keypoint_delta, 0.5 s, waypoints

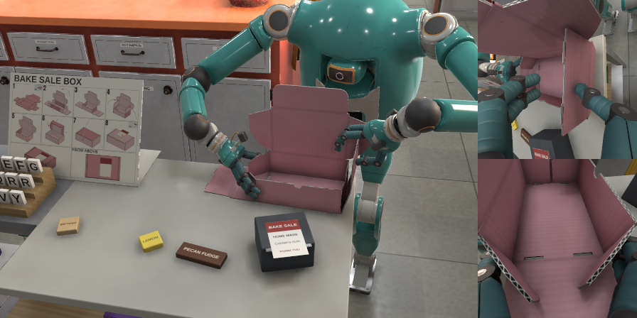R 33 812 1122, 78 54 -32, -36 -5 -93, 126, tips 0 -77 143, 12 81 142, -12 77 144. L 246 686 1042, -49 71 51, 71 66 -24, 46, tips 0 32 145, 12 -31 147, -12 -31 147. Base. Camera 1600, -3 55 83, 100 5 0

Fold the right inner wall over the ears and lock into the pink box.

R500505501498499497502501505t500524507i500489505m500471507 L429511518524499510524513510t500499500i500501500m500500499 B500500500
